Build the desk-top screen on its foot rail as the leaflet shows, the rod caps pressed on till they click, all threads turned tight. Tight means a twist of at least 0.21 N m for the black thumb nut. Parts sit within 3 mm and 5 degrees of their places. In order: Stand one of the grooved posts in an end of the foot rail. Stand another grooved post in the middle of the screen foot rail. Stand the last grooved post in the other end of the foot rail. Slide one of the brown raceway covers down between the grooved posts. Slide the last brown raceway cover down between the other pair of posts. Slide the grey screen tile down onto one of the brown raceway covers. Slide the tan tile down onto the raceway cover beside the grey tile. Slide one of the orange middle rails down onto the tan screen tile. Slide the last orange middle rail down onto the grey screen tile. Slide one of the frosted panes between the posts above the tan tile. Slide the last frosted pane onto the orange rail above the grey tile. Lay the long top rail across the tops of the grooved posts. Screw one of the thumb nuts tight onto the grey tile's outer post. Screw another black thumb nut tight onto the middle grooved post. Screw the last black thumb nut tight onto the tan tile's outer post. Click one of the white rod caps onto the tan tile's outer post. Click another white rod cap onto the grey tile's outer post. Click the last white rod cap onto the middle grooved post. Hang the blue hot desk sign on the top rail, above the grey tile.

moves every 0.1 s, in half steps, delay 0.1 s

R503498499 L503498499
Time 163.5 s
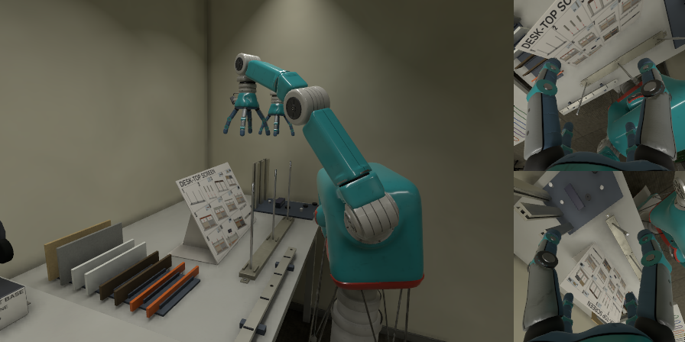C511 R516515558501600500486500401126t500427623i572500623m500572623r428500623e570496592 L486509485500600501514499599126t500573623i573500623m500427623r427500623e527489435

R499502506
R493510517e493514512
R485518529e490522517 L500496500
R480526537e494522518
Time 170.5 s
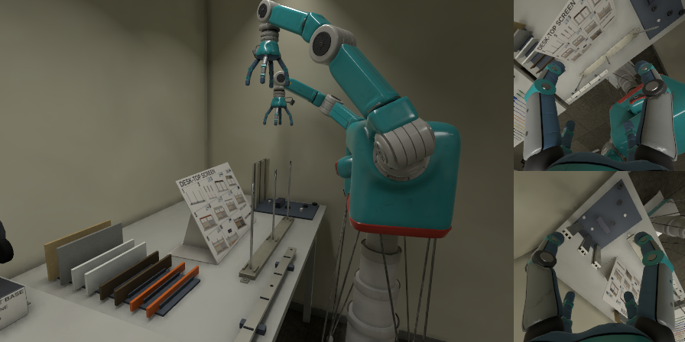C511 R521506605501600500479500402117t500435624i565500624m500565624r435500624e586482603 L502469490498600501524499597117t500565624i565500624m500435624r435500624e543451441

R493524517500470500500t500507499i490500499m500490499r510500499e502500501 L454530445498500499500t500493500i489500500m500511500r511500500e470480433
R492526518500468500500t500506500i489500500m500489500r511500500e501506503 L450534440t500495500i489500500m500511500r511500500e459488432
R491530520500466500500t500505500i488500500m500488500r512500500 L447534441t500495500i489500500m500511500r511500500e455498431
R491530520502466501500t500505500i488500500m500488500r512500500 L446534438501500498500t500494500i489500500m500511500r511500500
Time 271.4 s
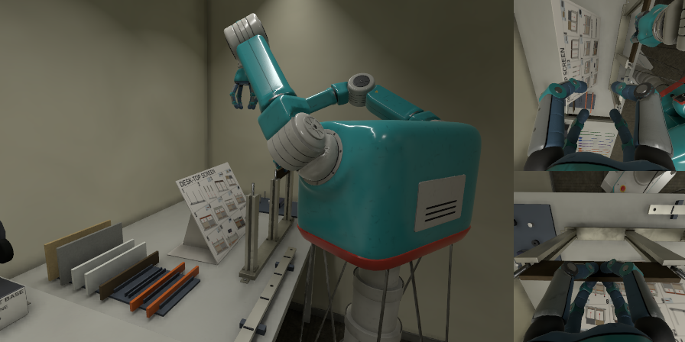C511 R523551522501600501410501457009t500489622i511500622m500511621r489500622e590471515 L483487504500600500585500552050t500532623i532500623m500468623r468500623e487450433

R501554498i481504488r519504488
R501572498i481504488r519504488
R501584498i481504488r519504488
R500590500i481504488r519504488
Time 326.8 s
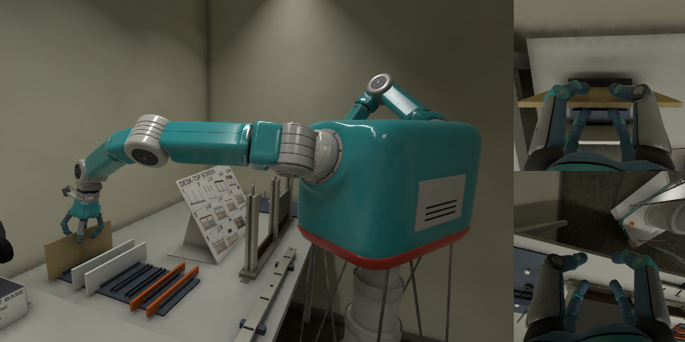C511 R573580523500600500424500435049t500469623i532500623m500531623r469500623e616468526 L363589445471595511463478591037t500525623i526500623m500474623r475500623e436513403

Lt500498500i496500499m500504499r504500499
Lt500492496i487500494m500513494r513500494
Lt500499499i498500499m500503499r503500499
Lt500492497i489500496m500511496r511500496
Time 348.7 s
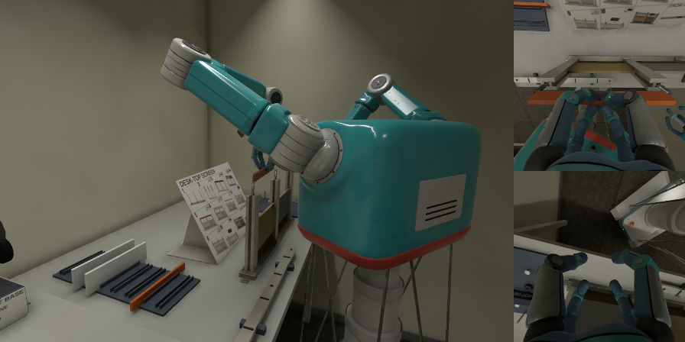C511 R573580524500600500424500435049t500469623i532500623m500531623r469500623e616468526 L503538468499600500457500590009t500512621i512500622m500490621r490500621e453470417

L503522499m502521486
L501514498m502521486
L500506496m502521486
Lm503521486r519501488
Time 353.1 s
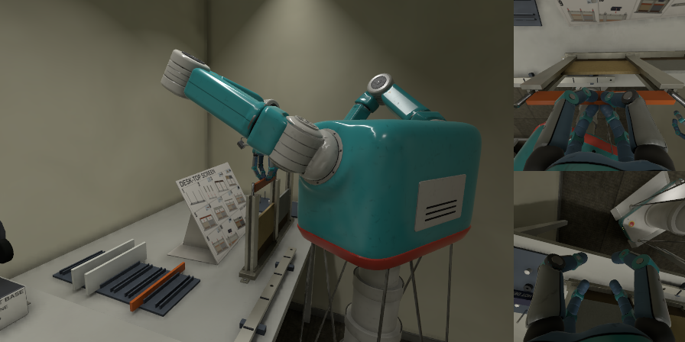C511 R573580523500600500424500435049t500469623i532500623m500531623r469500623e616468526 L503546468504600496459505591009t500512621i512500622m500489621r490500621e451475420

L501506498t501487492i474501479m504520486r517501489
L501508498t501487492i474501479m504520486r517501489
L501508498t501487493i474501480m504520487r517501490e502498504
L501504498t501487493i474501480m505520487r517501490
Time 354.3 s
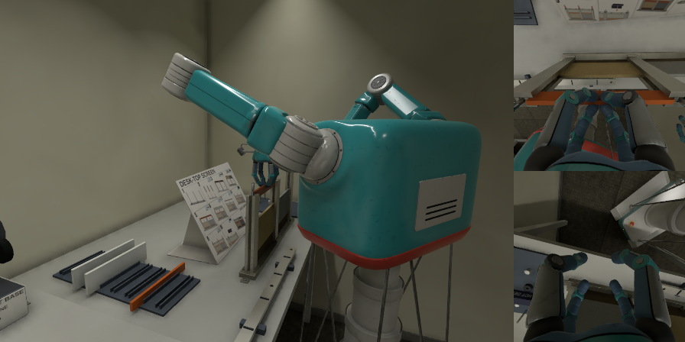C511 R573580523500600500424500435049t500469623i532500623m500531623r469500623e615468526 L503552468504600496459505591009t500512622i512500621m500489621r490500621e451476422

L501552498t501487492i473501479m505520487r517501490
L501544498t501487492i473501479m505520487r517501490
L501534498t501487492i473501479m505520487r517501490
L501524498t501487492i473501479m505520487r517501490
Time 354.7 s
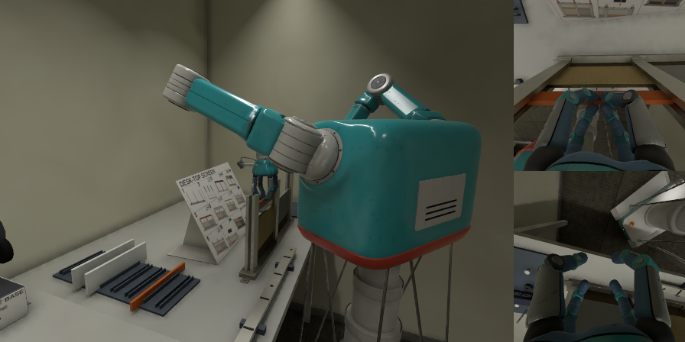C511 R573580523500600500424500435049t500469623i532500623m500531623r469500623e615468526 L503563468504600496459505591009t500512622i512500621m500489621r490500621e451482426

L502514497t501487492i473501479m505520487r517501490
L501504498t501487492i473501479m505520487r517501490
Lt501487492i473501478m505520486r517501490
Lt501487492i473501478m505520486r517501490
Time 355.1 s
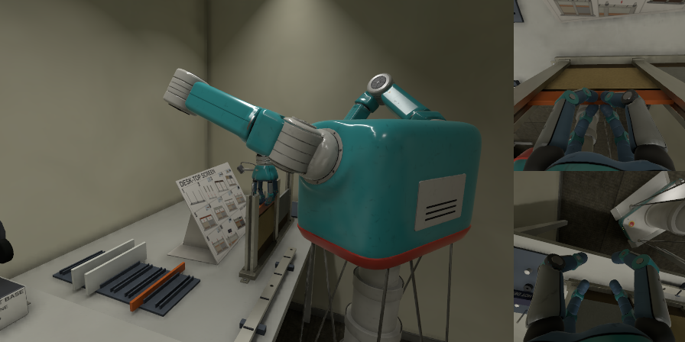C511 R573580523500600500424500435049t500469623i532500623m500531623r469500623e616468526 L503566468504600496459505591009t500512622i512500621m500489621r490500621e450484428

Lt501487492i473501479m505520487r517501490
L501498498t501487492i473501479m505520487r517501490
L501502498t501487492i473501479m505520487r517501490
L501506498t501487492i473501479m505520487r516501490
L501508498t501487492m505520486r516501490
L501506498t501487492m505520486r516501490
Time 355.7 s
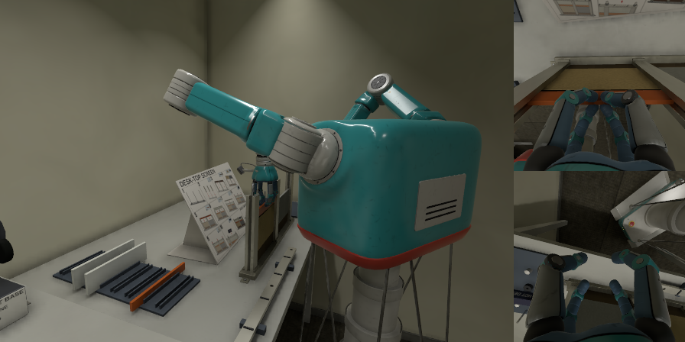C511 R573580523500600500424500435049t500469623i532500623m500531623r469500623e616468526 L503567468504600496459505591009t500512622i512500621m500489621r490500621e450484428

L501506498t501487492i473501479m505520487r516501491
L501498498t501487492i473501479m505520487r516501491
Lt501488492i473501479m505520486r516501490
Lt501488492i473501479m505521486r516501490
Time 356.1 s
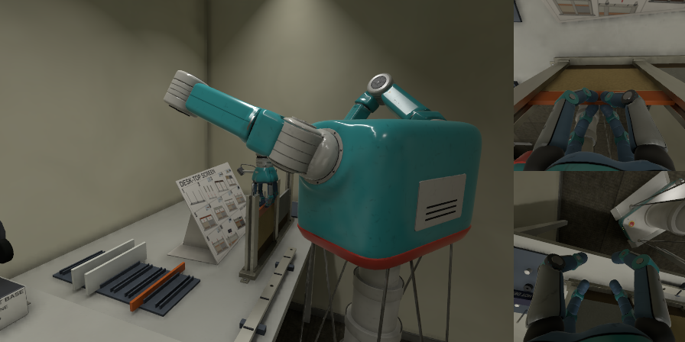C511 R573580523500600500424500435049t500469623i532500623m500531623r469500623e615468526 L503568468504600496459505591009t500512621i512500621m500489621r489500621e450485428

Lt501488492m505521486r516501490
Lt501488493i473501479m505521487
Lt501488493i473501479m505521487r516501491
Lt501489494i476501483m504518489r514501492
Lt500495498i489500494m502508496r506500497
Lt500501500i501500500m500499500r499500500
Lt500502500i502500500m500498500r498500500
Lt500503500i503500500m500497500r497500500
Lt500503500i503500500m500497500r497500500
Li503500500m500497500r497500500
Lt500502499
Lt500501500i502500500m500497500r497500500
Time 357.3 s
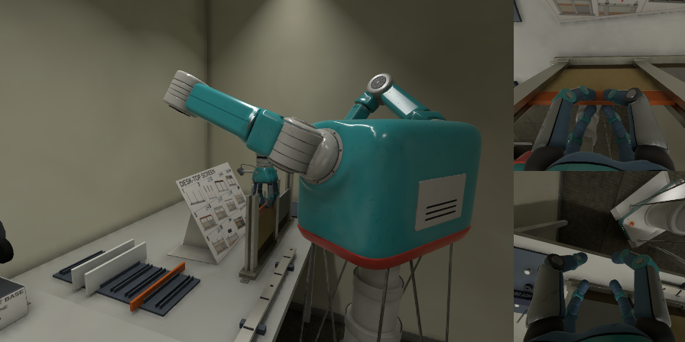C511 R573580523500600500424500435049t500469623i532500623m500531623r469500623e616468526 L503568468504600496459505591019t500517621i517500622m500484621r485500621e450485428

Lt500502501i503500501m500496501r496500501
Lt500503501
Li503500501m500497501r497500501
Lt500502501m500498501r498500501
Lr498500501
hold
L501496498t500503500i503500500m500497500r496500500
L501478498t500505500i505500500m500494500r494500500
L498458499r495500500
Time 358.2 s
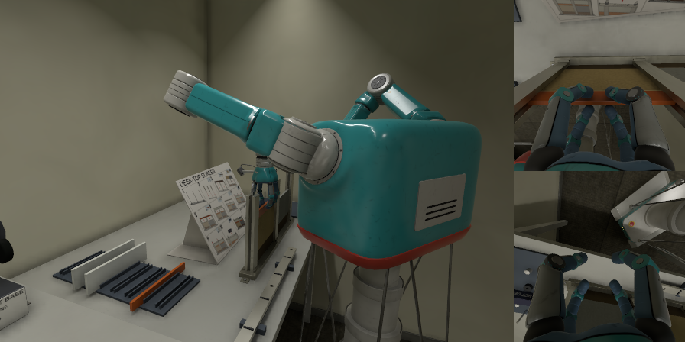C511 R573580523500600500424500435049t500469623i532500623m500531623r469500623e615468526 L503568468504600496459505591029t500522623i521500623m500479623r478500623e450484428

L473462495
L439478489
L414492480
L405500476502500501500
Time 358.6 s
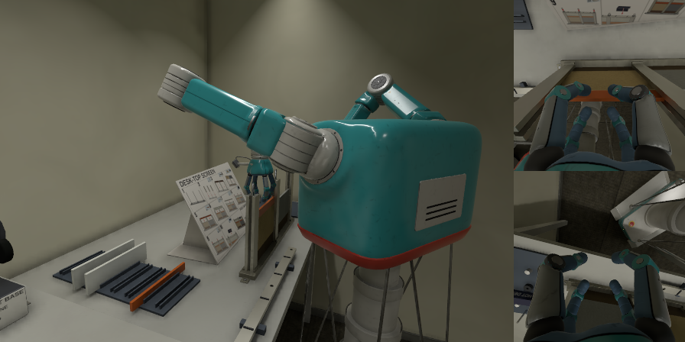C511 R573580523500600500424500435049t500469623i532500623m500531623r469500623e616468526 L494561467504600497459505591038t500525623i525500623m500474623r474500623e445483416

L406502470
L407502464501500503500e481506419
L409502458501500503500e486504417
L412502453e490508415
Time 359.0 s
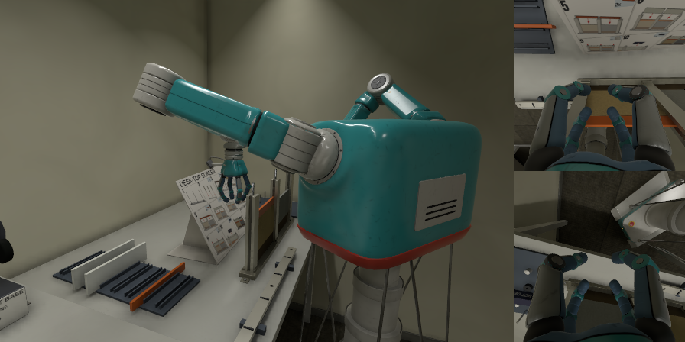C511 R573580523500600500424500435049t500469623i532500623m500531623r469500623e616468526 L475562461503600497459504591038t500525623i525500623m500474623r474500623e441485402

L416504446501502503500e495510414
L420504439e500514417
L428514437502500501500e504514419
L435528436
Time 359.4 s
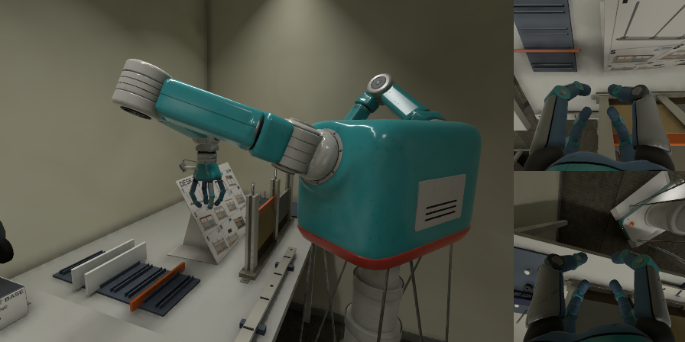C511 R573580523500600500424500435049t500469623i532500623m500531623r469500623e616468526 L456563449502600498460503592038t500525623i525500623m500474623r474500623e440487383

L443548439501500503500
L452564444
L459568443
L463568441502500501500
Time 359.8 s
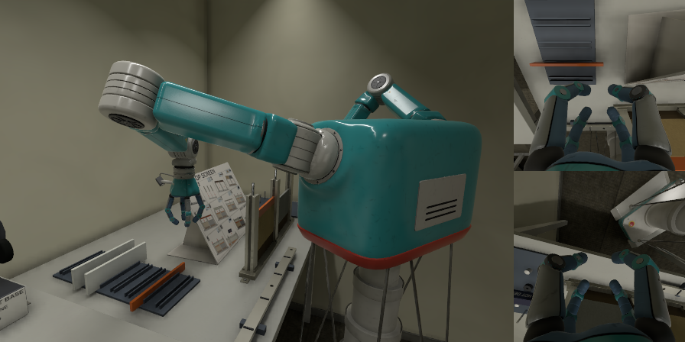C511 R573580523500600500424500435049t500469623i532500623m500531623r469500623e615468526 L444574436501600499460501592038t500525623i525500623m500474623r474500623e441491371

L466564443
L472558446
L477546456
L483534467
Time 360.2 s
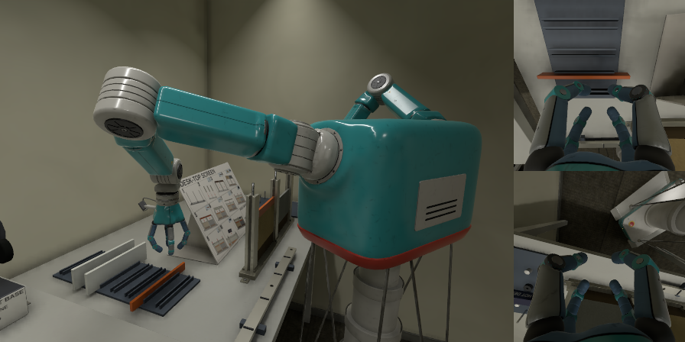C511 R573580523500600500424500435049t500469623i532500623m500531623r469500623e615468526 L435590422501600500460501592038t500525623i525500623m500474623r474500623e443495364

L489526475
L492518482
L494508490
L499502495
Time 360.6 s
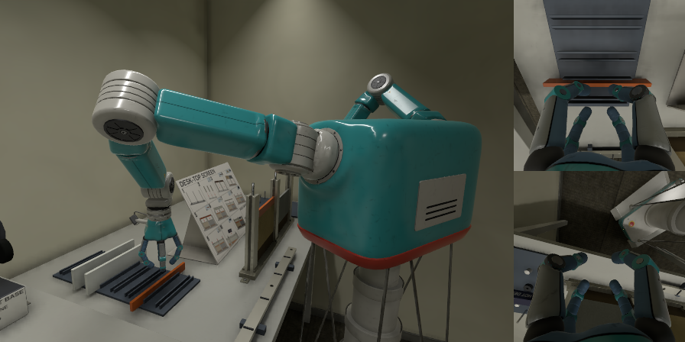C511 R573580523500600500424500435049t500469623i532500623m500531623r469500623e615468526 L433595418501600500460501592038t500525623i525500623m500474623r474500623e443496363

hold
hold
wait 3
L502496501
hold
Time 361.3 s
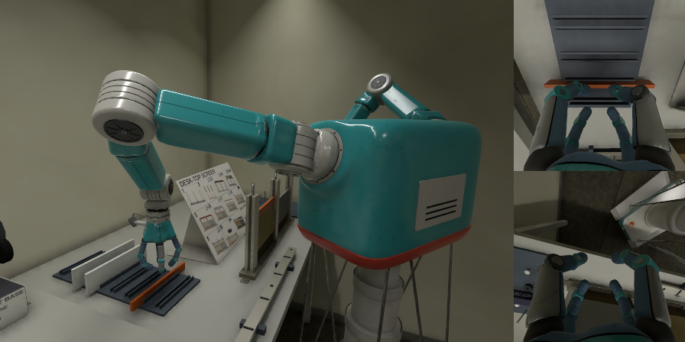C511 R573580523500600500424500435049t500469623i532500623m500531623r469500623e615468526 L432596417501600500460501592038t500525623i525500623m500474623r474500623e443496363

L500498500
hold
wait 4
L501514498502500501500
L501530498
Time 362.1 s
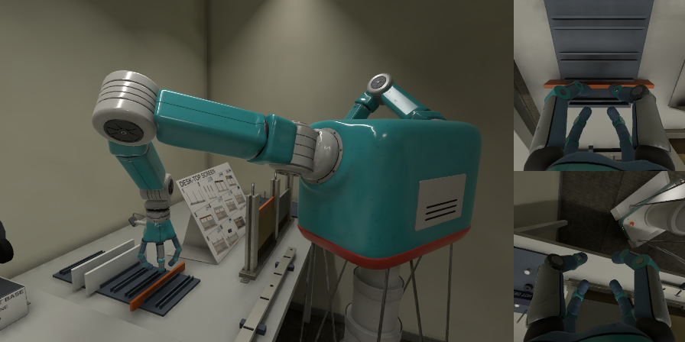C511 R573580523500600500424500435049t500469623i532500623m500531623r469500623e615468526 L432596418501600500460501592038t500525623i525500623m500474623r474500623e443496363

L499536497
L499532497e490508524
L501526498
L500518500
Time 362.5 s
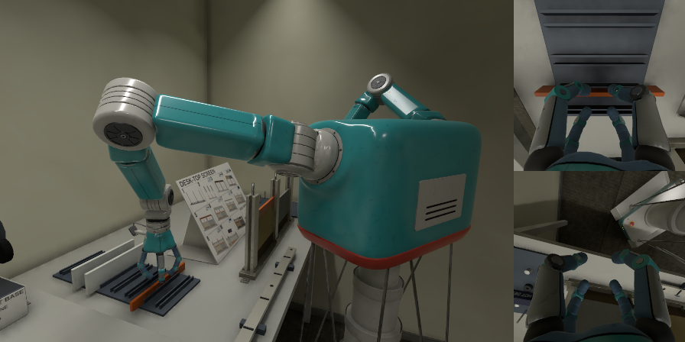C511 R573580523500600500424500435049t500469623i532500623m500531623r469500623e615468526 L432604417500600500460500592038t500525623i525500623m500474623r474500623e441498368

L499514497
L501510498
hold
hold
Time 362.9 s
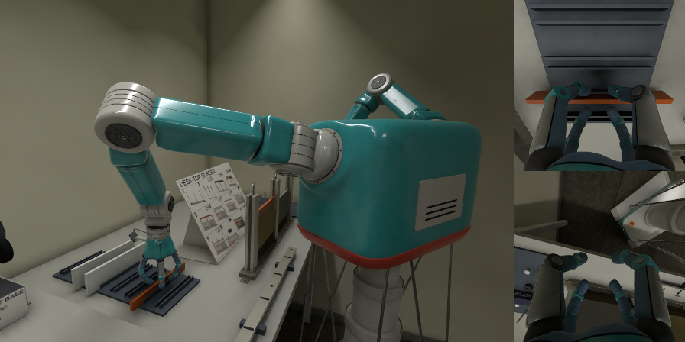C511 R573580523500600500424500435049t500469623i532500623m500531623r469500623e615468526 L432607417500600500460500592038t500525623i525500623m500474623r474500623e439499370

hold
Lt500491500i493500500m500508500r508500500
Lt500488500i489500500m500511500r512500500
Lt500489500i489500500m500512500r512500500
Lt500496498i495500498m500505498r505500498
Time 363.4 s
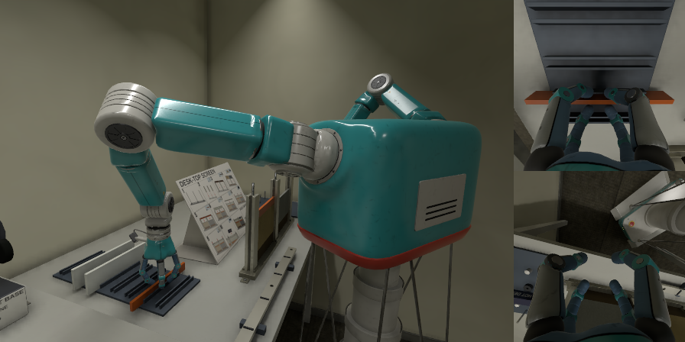C511 R573580523500600500424500435049t500469623i532500623m500531623r469500623e615468526 L432608417500600500460500592019t500515623i517500623m500483623r483500623e439500370

Lt500491495i487500493m500513493r513500493
Lt500485492i480500488m500520488r520500488
Lt500488494i484500492m500516492r516500491
hold
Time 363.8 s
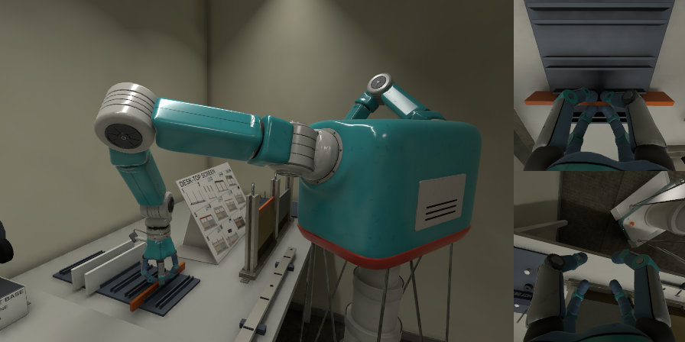C511 R573580523500600500424500435049t500469623i532500623m500531623r469500623e615468526 L432608417500600500460500592009t500511621i512500620m500489620r489500621e439500370

Li485500492
Lt500489494m500514492r515500492
Li484500491
Li484500490m500515491r516500491
L501496498t500488493i483500490m500516491r516500490
L502484501i482500489m500516490r517500490
L503470502m500517490
L506456506t500487492i481500488r518500489
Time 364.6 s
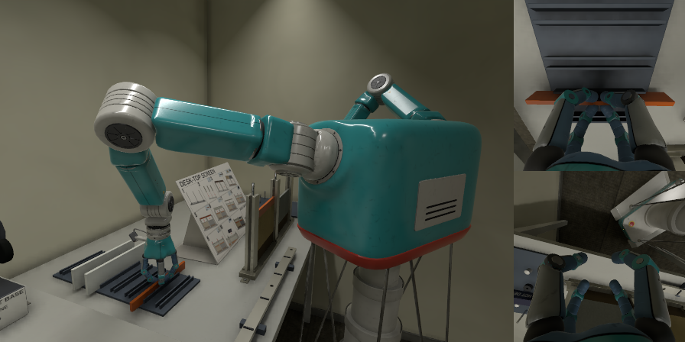C511 R573580523500600500424500435049t500469623i532500623m500531623r469500623e615468526 L432606417500600500460500592009t500511622i512500621m500489621r489500621e440499369

L508444510m500518489
L515426518t500485491i479500486m500520487r520500487
L522412525
L528406531
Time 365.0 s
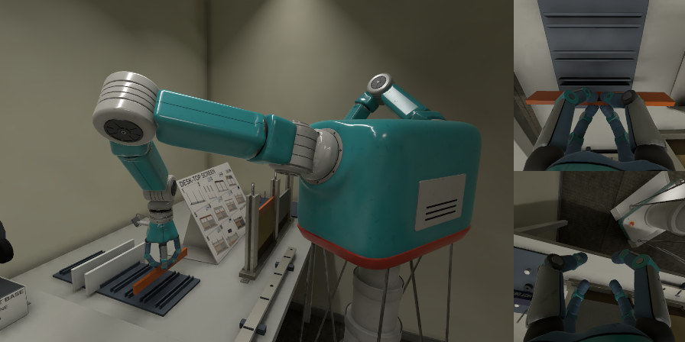C511 R573580523500600500424500435049t500469623i532500623m500531623r469500623e615468526 L434595420500600501460500592009t500511621i512500621m500489621r489500621e442495364

L534406536
L543418549
L552434561
L559448570499500502500
